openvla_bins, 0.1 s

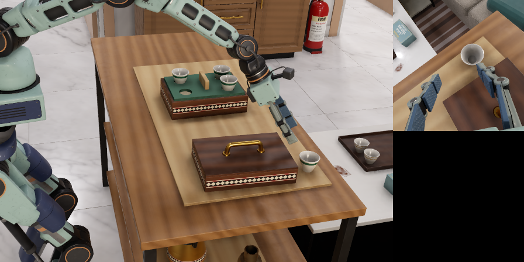R 265 -6 1494, 52 76 38, -15 52 -84, 74. Base. Camera 897, 4 -84 -54

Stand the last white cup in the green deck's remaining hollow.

139 137 120 128 128 128 137 128 128 128
